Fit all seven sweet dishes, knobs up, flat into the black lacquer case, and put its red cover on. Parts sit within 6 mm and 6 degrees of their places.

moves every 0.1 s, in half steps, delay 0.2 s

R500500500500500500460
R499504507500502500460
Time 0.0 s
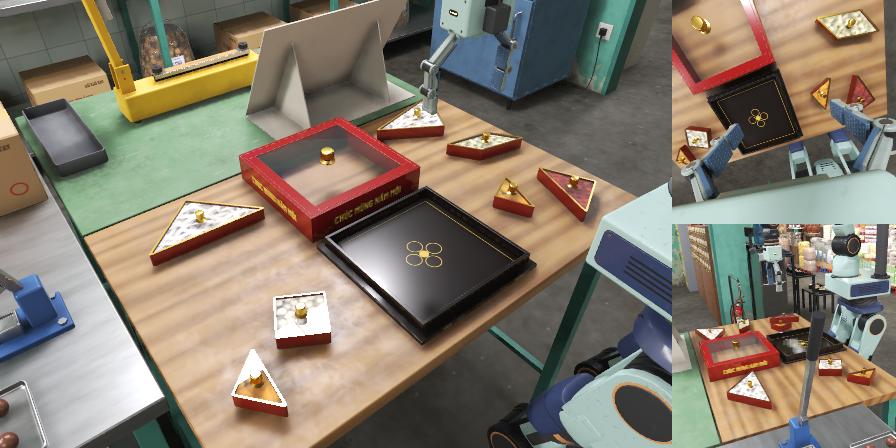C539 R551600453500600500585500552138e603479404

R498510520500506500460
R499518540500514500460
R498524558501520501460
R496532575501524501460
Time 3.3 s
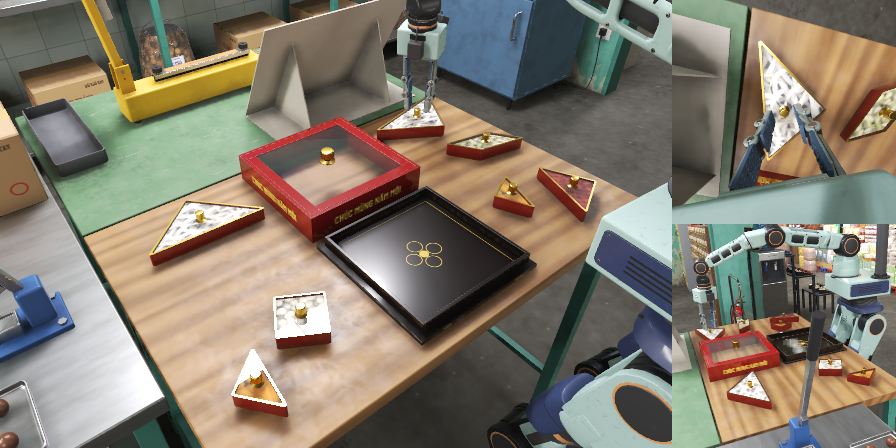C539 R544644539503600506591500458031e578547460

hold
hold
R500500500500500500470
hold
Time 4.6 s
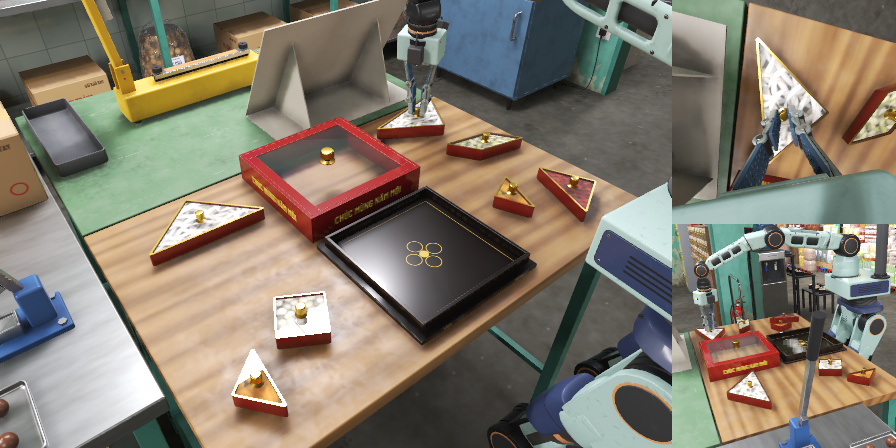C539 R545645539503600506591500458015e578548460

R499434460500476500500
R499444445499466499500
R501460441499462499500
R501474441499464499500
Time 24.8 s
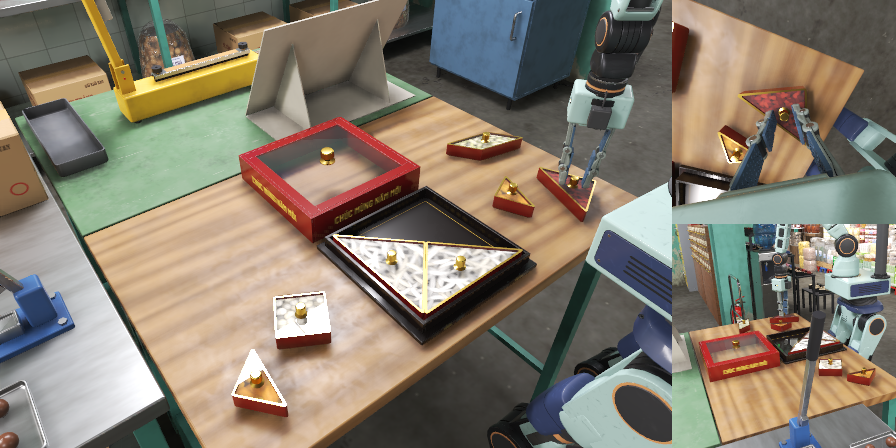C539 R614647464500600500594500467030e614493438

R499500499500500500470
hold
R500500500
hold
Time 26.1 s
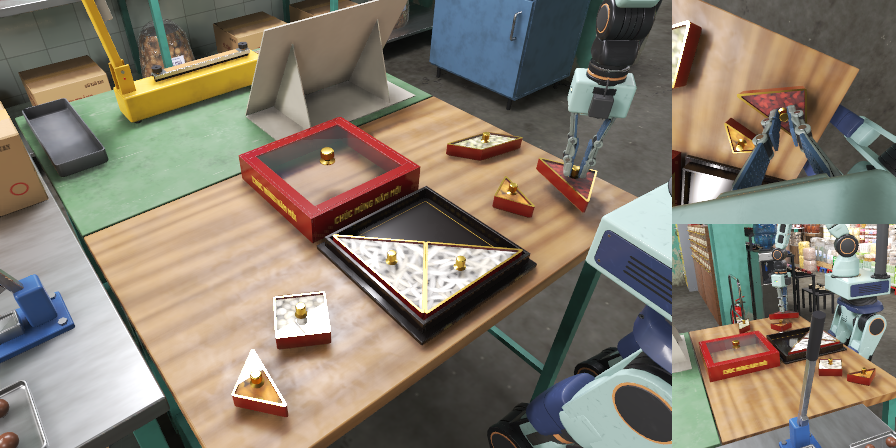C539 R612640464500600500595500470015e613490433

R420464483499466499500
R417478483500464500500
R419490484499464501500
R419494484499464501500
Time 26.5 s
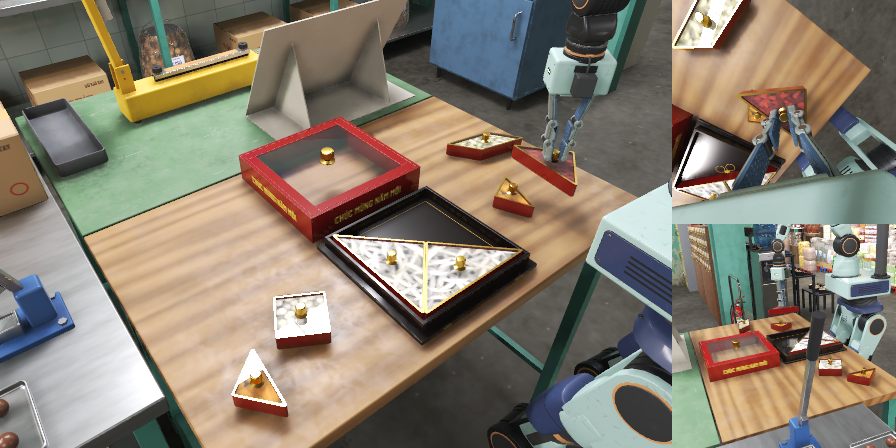C539 R597630461501600500600499493015e608483420

R420498483499464501500
R419500484500464503500
R420500483500466503500
R419500482501464501500
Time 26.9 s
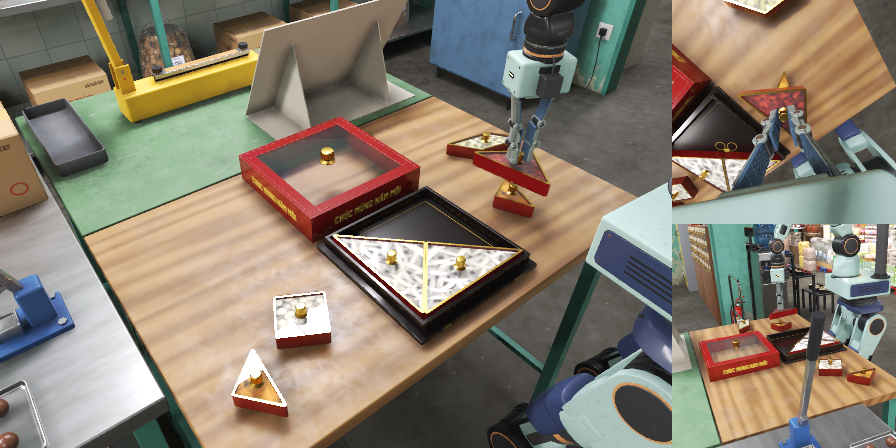C539 R579628457500600500598500521015e603484418

R419500482500464500500
R420500483499464501500
R419500484499464501500
R422502484500466503500
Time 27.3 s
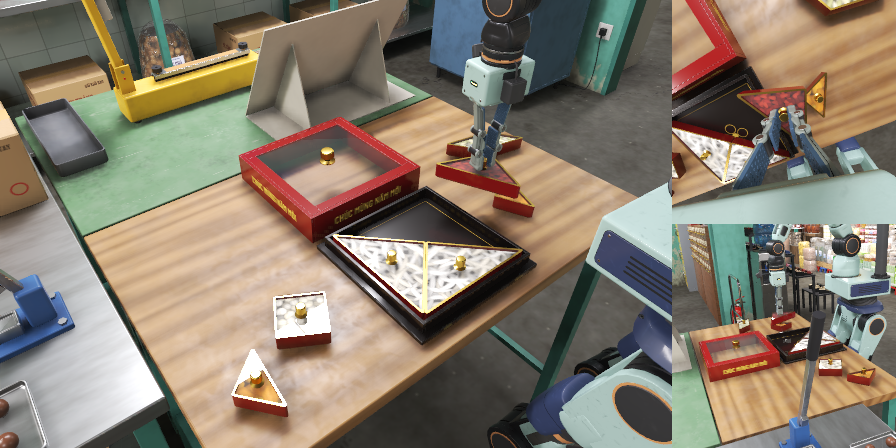C539 R561629453500600500589500547015e596486417

R432504485501470501500
R443504488501476501500
R459504492499482501500
R473506494499488501500
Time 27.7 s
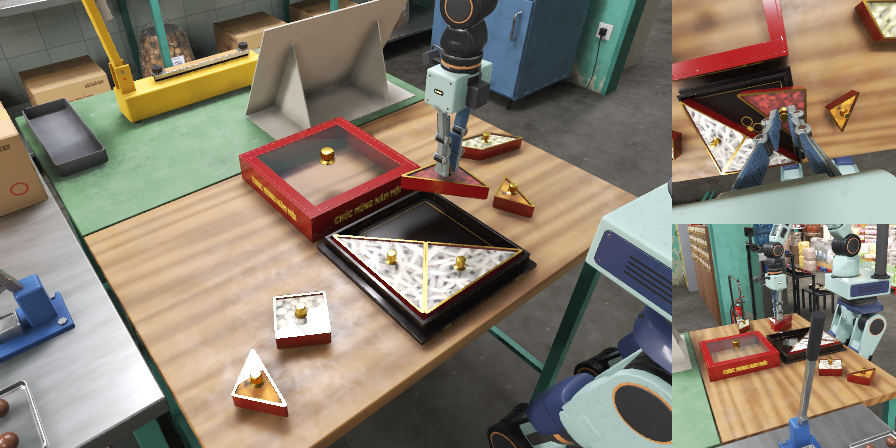C539 R545629450500600500575500567015e589489419

R484508496500492500500
R490506499501496501500
hold
R500500500
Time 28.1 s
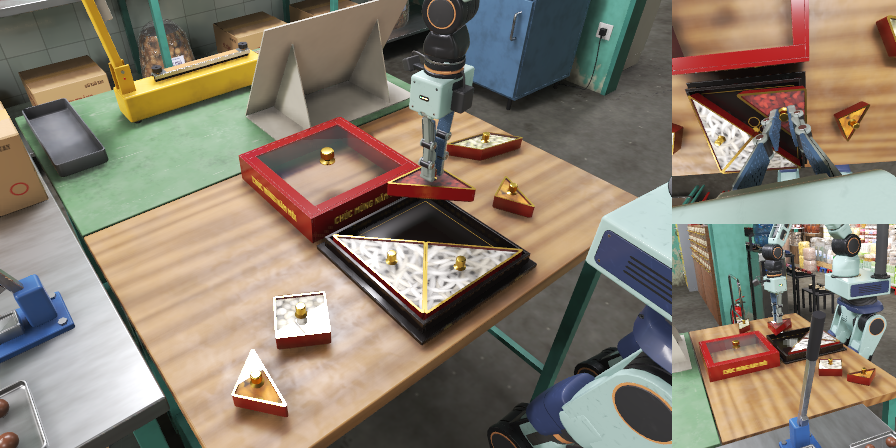C539 R540631449500600500568500573015e585492420

hold
hold
hold
R499516499
R496532499500498497500
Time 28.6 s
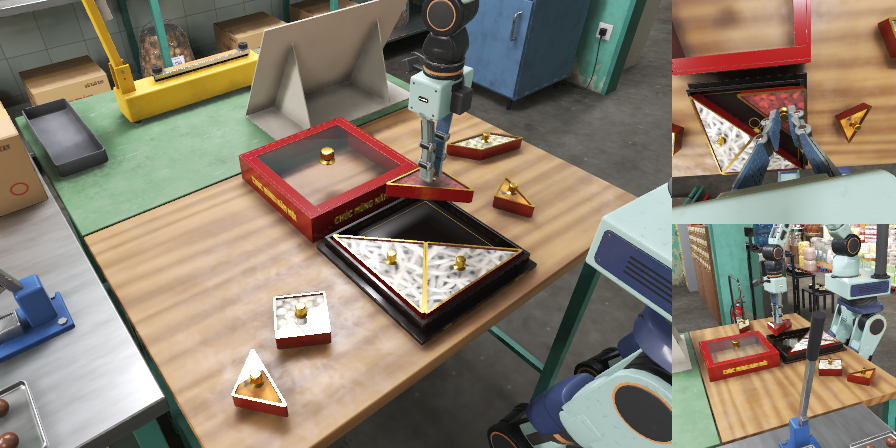C539 R540631449499600500568501573015e585492420

R494536500
R497532500500500500500
R501532499
R501532499
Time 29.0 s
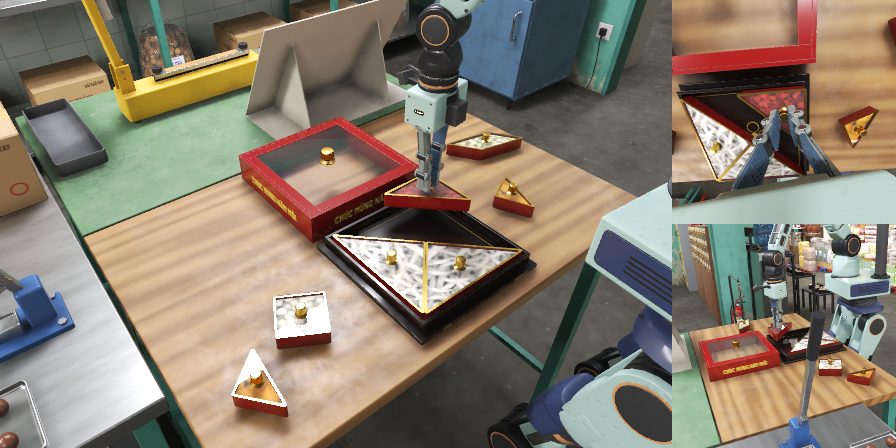C539 R539638449501600500568500573015e581495422

R500528500
R500520500
R500510500
hold
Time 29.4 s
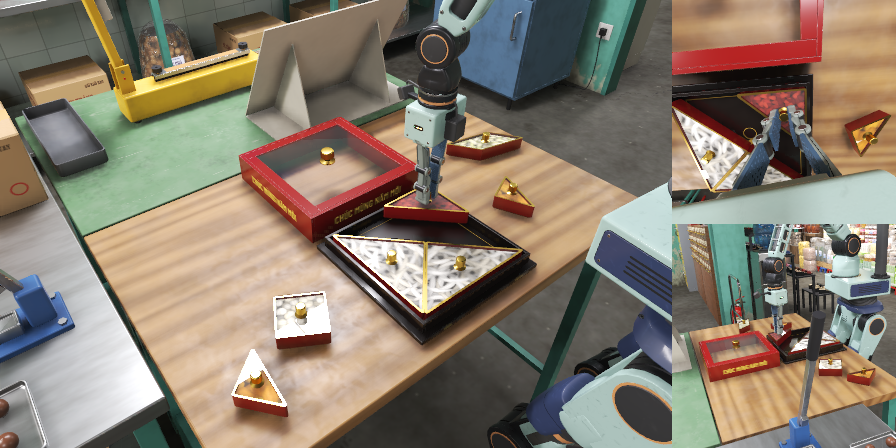C539 R539644449500600500568500573015e577499425

hold
R500502500500500500511
hold
hold
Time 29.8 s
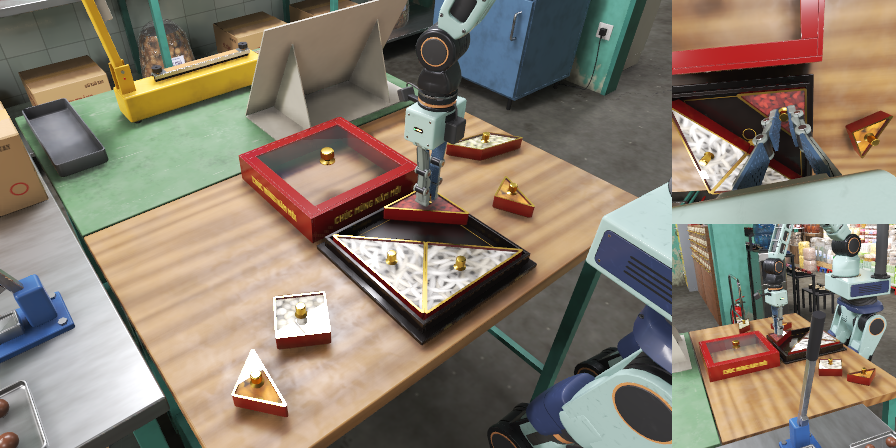C539 R539644449500600500568500573015e577499425

hold
R500492500
R501478501
R504460507500500500518
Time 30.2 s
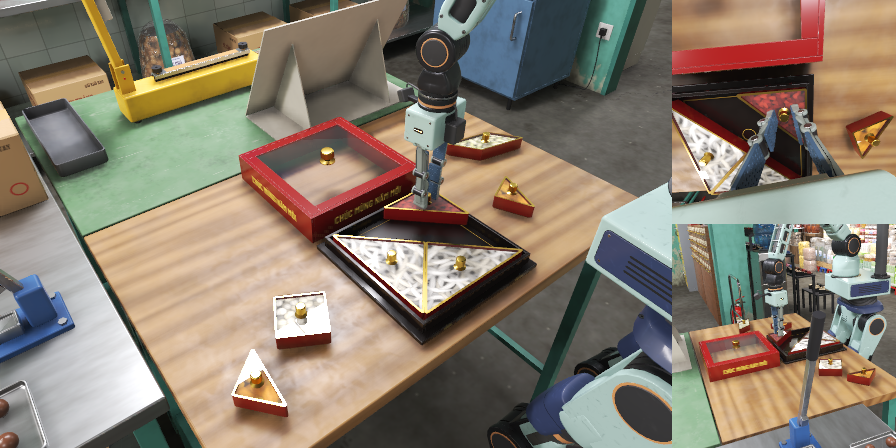C539 R539645449500600500568500573026e577500425

R510444515
R524448536
R546468565500502500500
R558488584
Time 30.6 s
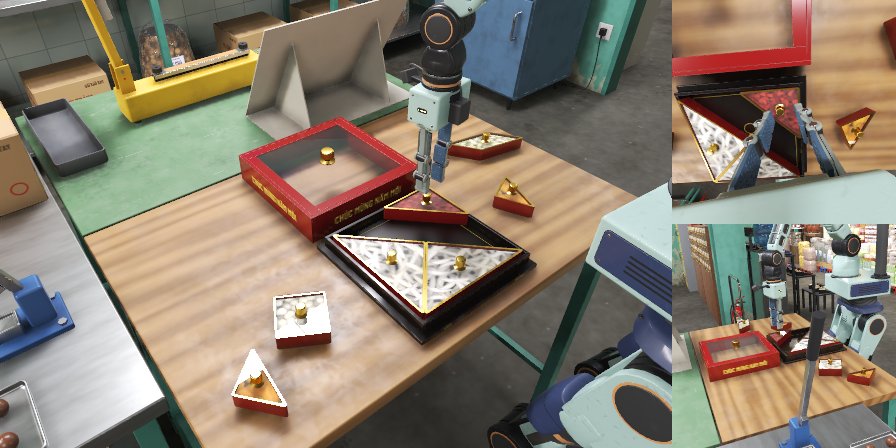C539 R541635451500600500568500573043e582495423

R561496590499502499500
R561500590
R561500590500502500500
R563500591
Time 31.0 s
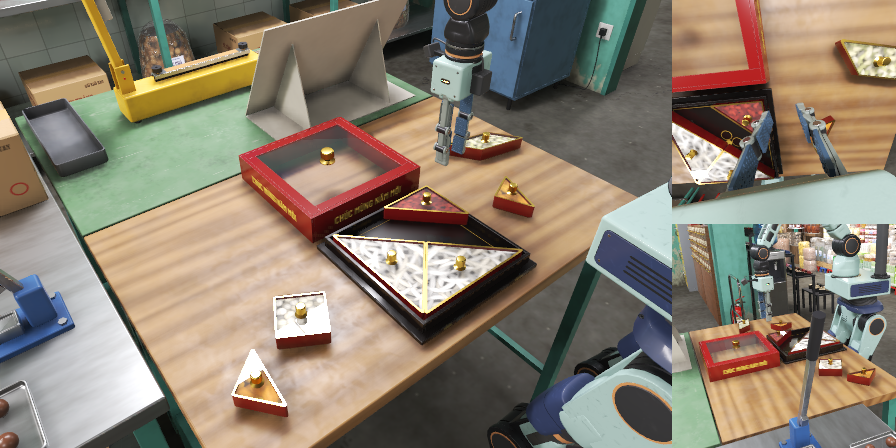C539 R553632469500600500569500572044e590494429

R563500591
R563504591503502500500
R563506588
R557510580
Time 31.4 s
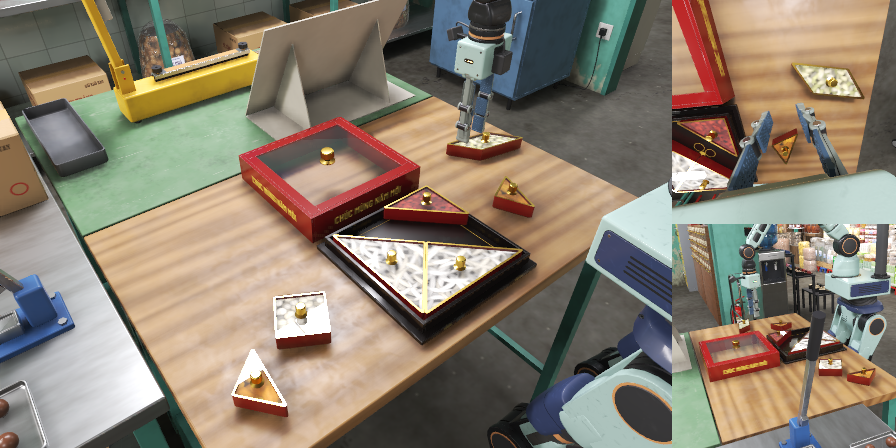C539 R567632490500600499570501572044e598498439

R546518568500502500500
R531524548
R519524529
R510522515
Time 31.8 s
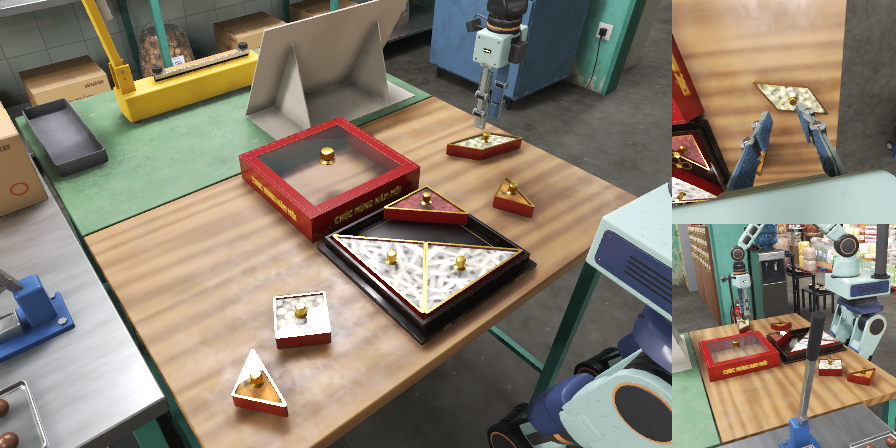C539 R578635506500600499571501571044e604504448

R503516506
R501508501
hold
hold
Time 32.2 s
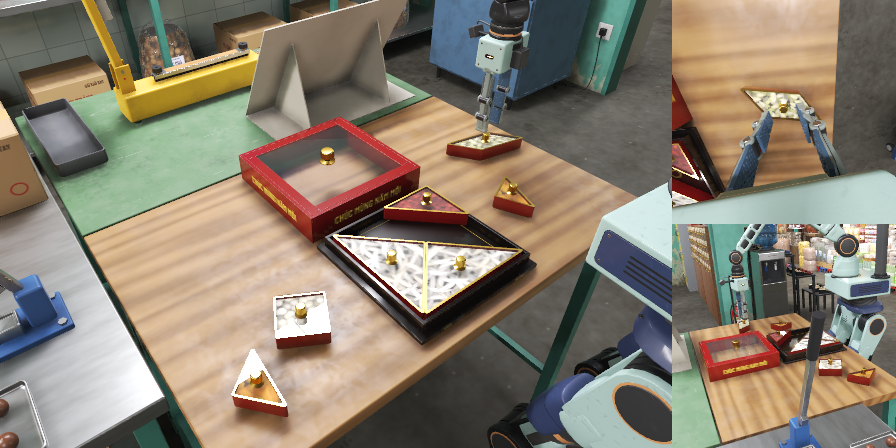C539 R580639509500600500571501571044e605508452

hold
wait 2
R497522500500500500493
R497540500500500500486
R497538500
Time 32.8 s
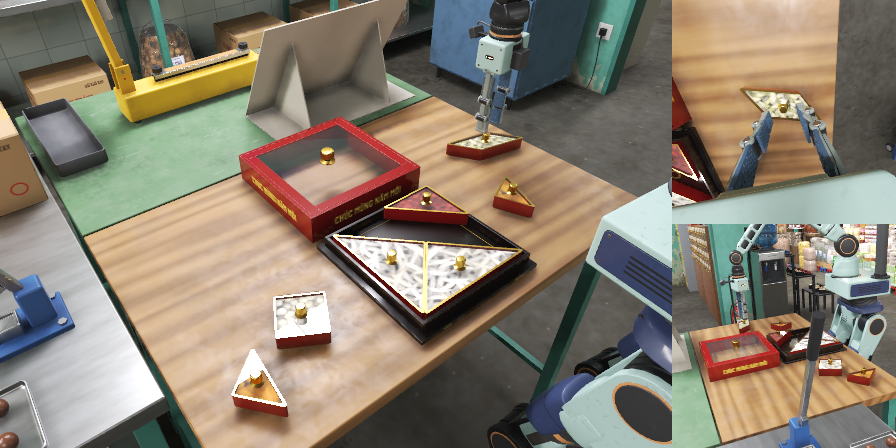C539 R580640509500600500571500571044e605508452

R500524500
R500512500
hold
hold
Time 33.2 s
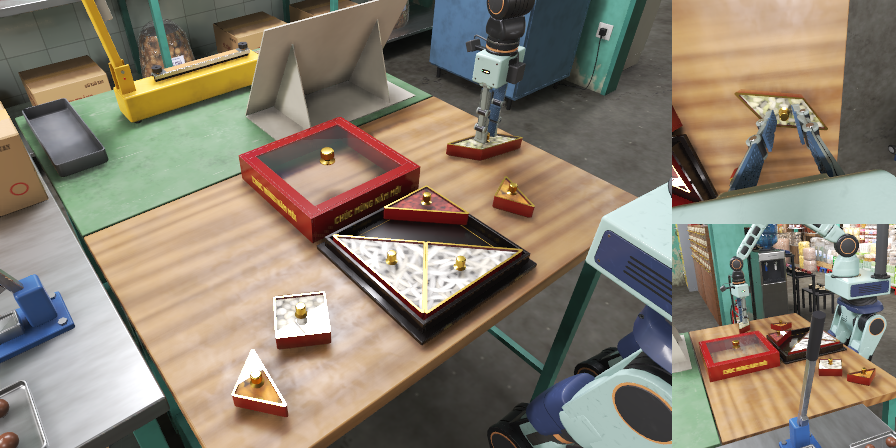C539 R580647509500600500571500571030e604513455

R500500500500500500470
hold
hold
hold
hold
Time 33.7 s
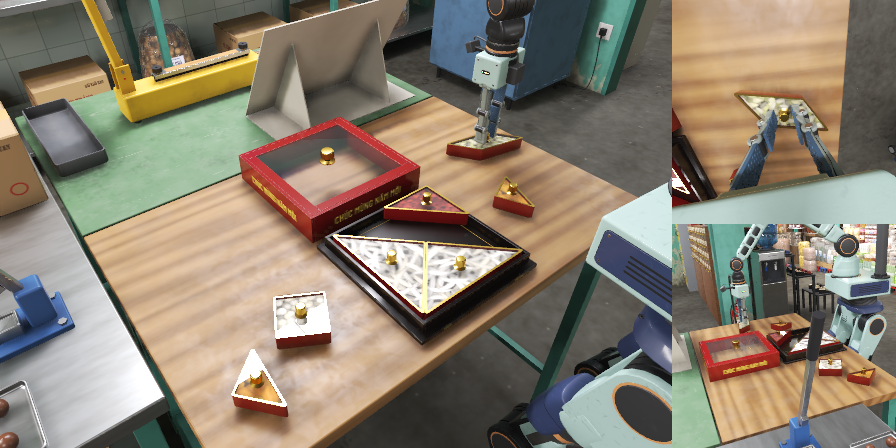C539 R580647509500600500571500571023e604513455

hold
R500496500
R499484499
R498470496
R491450489
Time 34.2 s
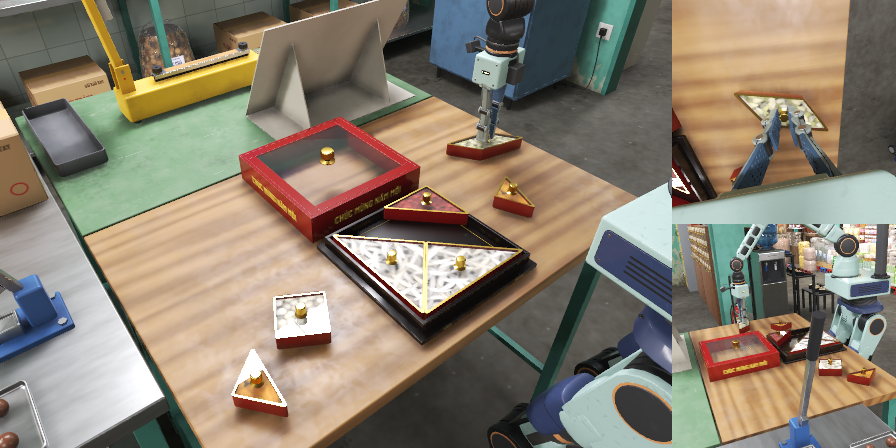C539 R580647509500600500571500571015e604513455

R481436479500498500500
R462434459500496500500
R445442438500496500500
R434460425499494499500
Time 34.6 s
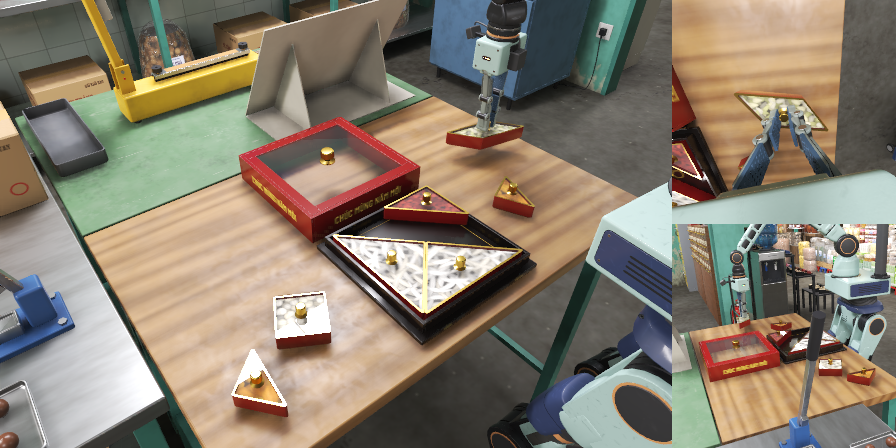C539 R578637506500600500570500571015e604506450

R431480419499494499500
R429492418499494499500
R428496416499492501500
R429498418499492501500
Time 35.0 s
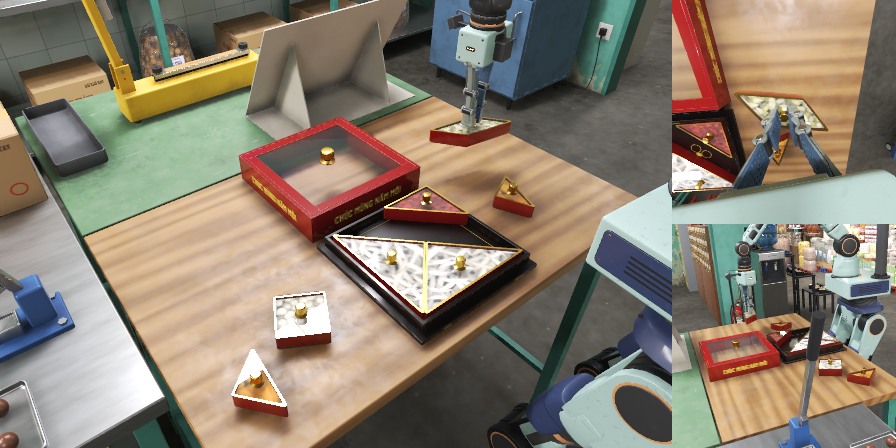C539 R564628491500600500567500574015e599497438

R428500416500494500500
R426500418500494500500
R429500418499494501500
R429500415499494501500
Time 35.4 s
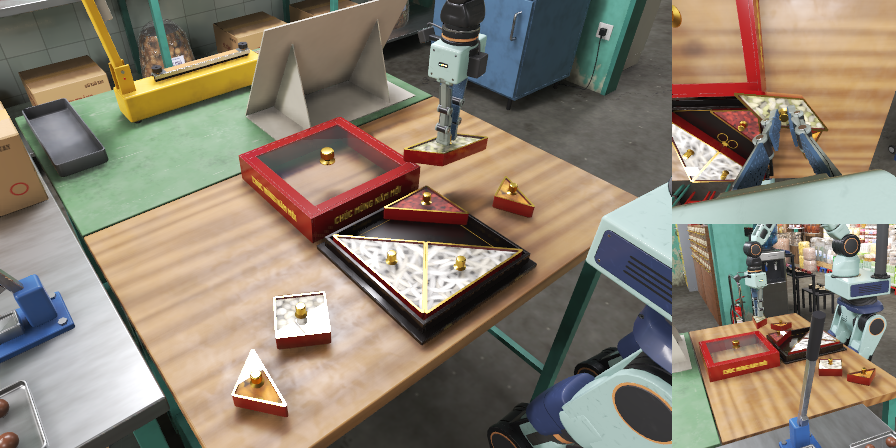C539 R548628473500600501563500577015e591494430

R428498416499492501500
R428500416499492501500
R431502419500494500500
R438504429500494500500
